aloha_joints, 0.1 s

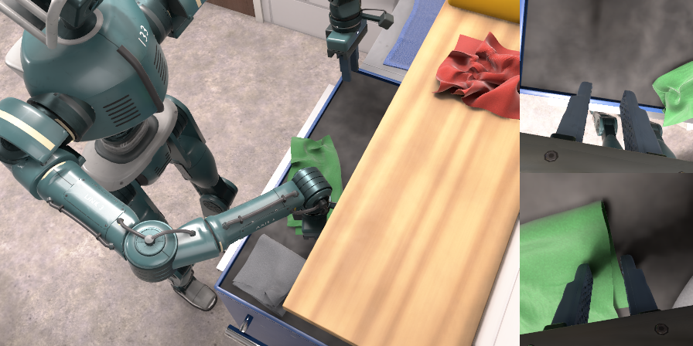R joints 82 12 -96 71 87 -76 34, 522 -9 402, 1 9 -100, 42 -90 -7, 29. L joints 53 69 -43 112 83 -93 37, 438 330 517, 18 -14 -97, 0 -99 14, 30. Torso joints 499. Base. Camera 736 -403 1417, -34 39 -86, 86 49 -12
[0.929, 1.206, -0.746, 1.949, 1.451, -1.624, 0.650, 0.27, 1.437, 0.204, -1.670, 1.233, 1.524, -1.328, 0.598, 0.27, 0.499, 0.000, 0.000, 0.000]

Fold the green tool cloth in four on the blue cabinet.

[0.930, 1.206, -0.746, 1.946, 1.452, -1.624, 0.647, 0.27, 1.429, 0.199, -1.671, 1.232, 1.521, -1.317, 0.601, 0.21, 0.499, 0.000, 0.000, 0.000]
